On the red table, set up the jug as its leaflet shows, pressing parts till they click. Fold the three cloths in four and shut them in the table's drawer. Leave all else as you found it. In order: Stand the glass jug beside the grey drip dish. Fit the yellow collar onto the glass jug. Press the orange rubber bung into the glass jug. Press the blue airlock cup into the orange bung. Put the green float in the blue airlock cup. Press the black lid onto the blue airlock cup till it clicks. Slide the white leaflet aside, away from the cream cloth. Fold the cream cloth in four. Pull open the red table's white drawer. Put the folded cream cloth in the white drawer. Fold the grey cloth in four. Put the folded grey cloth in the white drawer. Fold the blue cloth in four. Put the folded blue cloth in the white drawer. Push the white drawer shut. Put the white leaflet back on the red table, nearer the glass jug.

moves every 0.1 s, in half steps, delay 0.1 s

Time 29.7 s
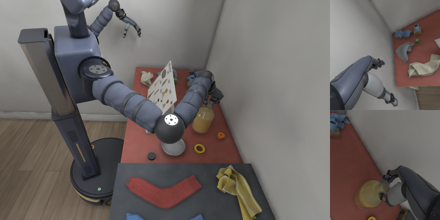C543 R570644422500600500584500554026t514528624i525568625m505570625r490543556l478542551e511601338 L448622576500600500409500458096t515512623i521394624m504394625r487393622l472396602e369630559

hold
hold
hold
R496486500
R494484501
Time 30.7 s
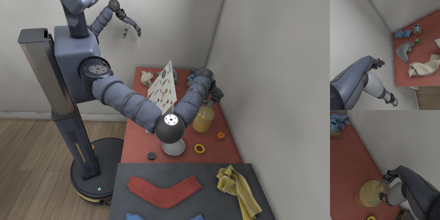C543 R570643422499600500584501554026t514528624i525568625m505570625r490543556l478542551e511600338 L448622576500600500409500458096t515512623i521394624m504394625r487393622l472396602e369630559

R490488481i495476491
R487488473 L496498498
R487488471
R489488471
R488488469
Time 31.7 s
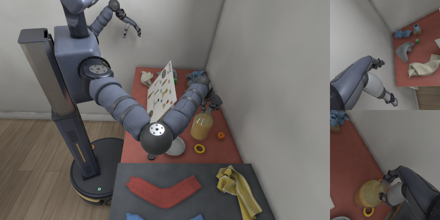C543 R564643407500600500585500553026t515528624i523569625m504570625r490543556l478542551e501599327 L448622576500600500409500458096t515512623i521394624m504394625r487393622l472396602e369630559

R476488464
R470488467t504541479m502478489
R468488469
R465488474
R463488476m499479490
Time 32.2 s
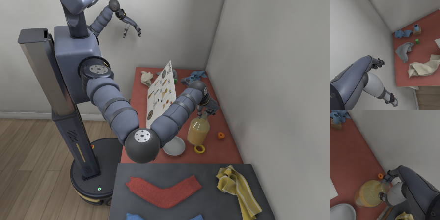C543 R557643398500600500585500553027t515528624i523569625m507570625r490543556l478542551e492597319 L448622576500600500409500458096t515512623i521394624m504394625r487393622l472396602e369630559

R459488476
R457488479
R456490483
R456492487
R457492491
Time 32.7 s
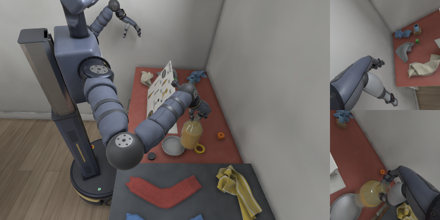C543 R547643392500600500585500553026t515528624i523569625m506570625r490543556l478542551e482595313 L448622576500600500409500458096t515512623i521394624m504394625r487393622l472396602e369630559

R457492493
R457494495
R459496497
R463496496
R466494498e477504489
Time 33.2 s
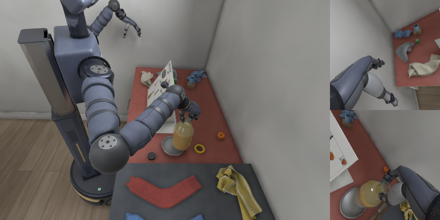C543 R536644390500600500585500553026t515528624i523569625m506570625r490543556l478542551e473593309 L448622576500600500409500458096t515512623i521394624m504394625r487393622l472396602e369630559

R468494502e479502492
R470496501e481500492
R472498501e483498494
R478494500
R486492502
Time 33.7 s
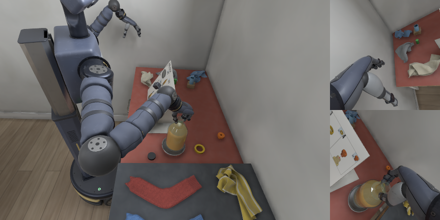C543 R529645390500600500585500553026t515528624i523569625m506570625r490543556l478542551e468593307 L448622576500600500409500458096t515512623i521394624m504394625r487393622l472396602e369630559

hold
hold
R498490500
hold
R496498500
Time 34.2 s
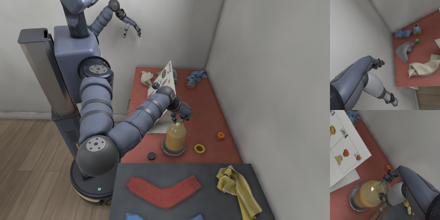C543 R528645390500600500585500553026t515528624i523569625m506570625r490543556l478542551e467593307 L448622576500600500409500458096t515512623i521394624m504394625r487393622l472396602e369630559

R498506500
R498510500
R498512500
R498510502
R498508500
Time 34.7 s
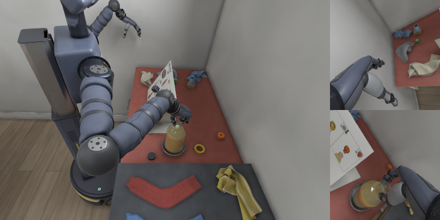C543 R528650390500600500585500553026t515528624i523569625m506570625r490543556l478542551e467592307 L448622576500600500409500458096t515512623i521394624m504394625r487393622l472396602e369630559

R498504500
R498502500
R498498502
R498498502
R498502500500498500500
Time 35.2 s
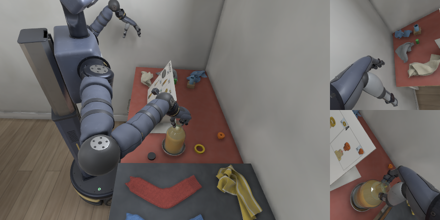C543 R528653390500600500585500553026t515528624i523569625m506570625r490543556l478542551e468592307 L448622576500600500409500458096t515512623i521394624m504394625r487393622l472396602e369630559

R498504500
hold
R500502500500500500500t504542479i497477492
hold
hold
R500510500t502533487i498483495m500484494
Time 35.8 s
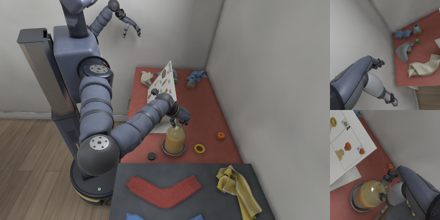C543 R528653390501600500584499554026t515527624i524568625m506569625r490543556l478542551e468592307 L448622576500600500409500458096t515512623i521394624m504394625r487393622l472396602e369630559

Rt500512497i499494499m500494498
Rt500499500i500501500m500501500 L500500502
Rt500498500i499502500m500502500
Rt500498500i499504500m500504500
Rt500498499i500505500m500504500
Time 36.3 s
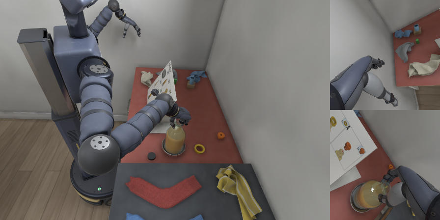C543 R528654390501600500584499554032t514523624i524570625m506571625r490543556l478542551e468592307 L448623576500600500409500458096t515512623i521394624m504394625r487393622l472396602e369630559

Rt501488499i500512500m500511500r500498503l500499504 L502498498
R498502498t501479499i500519500m500518500r500497504l500499503
Rt501479500i500519500m500519500r500499505l501498506
Rt500488501i500511500m500511500r500499503l500499503
Rl500500503
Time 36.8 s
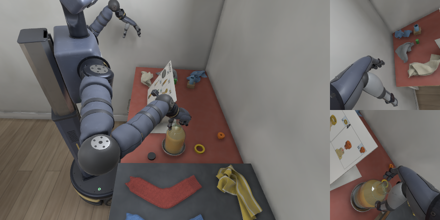C543 R528654390501600500584499554075t515502624i523592626m506592625r490541561l479540556e468592307 L448622576500600500409500458096t515512623i521394624m504394625r487393622l472396602e369629559

Rr500500502l500500502
Rr500500502
Rr500500502
Rr500500502l501500501
Rr500500502
Rr500500502
Rl500499501
hold
R502500500
R504502500
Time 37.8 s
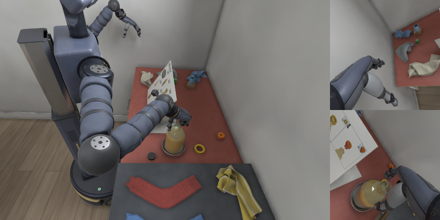C543 R527654390501600500584500554078t515500625i524594626m506594625r490540566l479539560e468592307 L448622576500600500409500458096t515512623i521394624m504394625r487393622l472396602e370629559

R502502502
L498500500
hold
L500500500
R500490498
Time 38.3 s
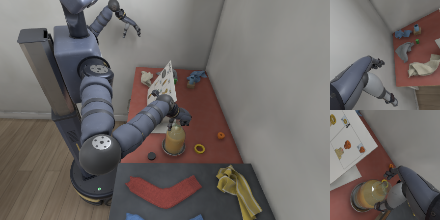C543 R528655390500600500584500554078t515500625i524594626m506594625r490540566l479539560e468592307 L448622576500600500409500458096t515512623i521394624m504394625r487393622l472396602e369630559

R500472498
R500460500
R498456500
R498456500500500502500
R500458498
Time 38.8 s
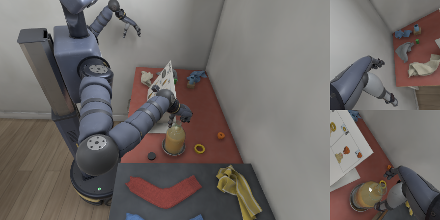C543 R528647390501600500584499554078t515500625i524594626m506594625r490540566l479539560e467592307 L448622576500600500409500458096t515512623i521394624m504394625r487393622l472396602e369630559

R500468498
R500484500
hold
hold
hold
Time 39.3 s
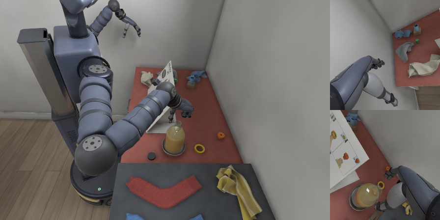C543 R528641390500600500584500554078t515500625i524594626m506594625r490540566l479539560e466592307 L448622576500600500409500458096t515512623i521394624m504394625r487393622l472396602e369630559

R510498499500494500500t500498500i500502500m500502500
R522494500500488498500
R530492499500482498500t500498500m500502500
R532494498500478500500
R536494498500476500500
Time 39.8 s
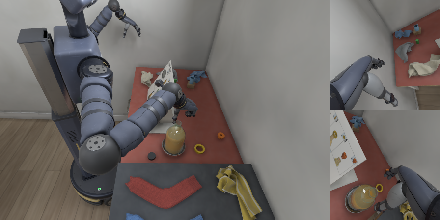C543 R532639390500600500578500562082t515498625i524595626m506596625r490540566l479539560e468592307 L448622576500600500409500458096t515512623i521394624m504394625r487393622l472396602e369630559

R538494498500474500500
R540496498500472500500
R542498497500470500500
R542502497500470500500
R542506497500470500500
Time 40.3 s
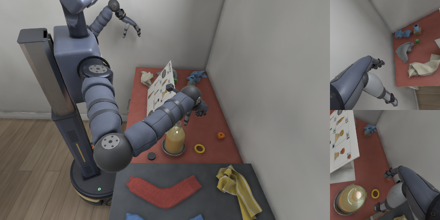C543 R543638389500600500560500580083t515498625i524595626m506596625r490540566l479539560e475594310 L448622576500600500409500458096t515512623i521394624m504394625r487393622l472396602e369630559

R540510498500468500500
R538516498500468498500
R534522498500470498500
R532524498500470500500
R530526499500472500500
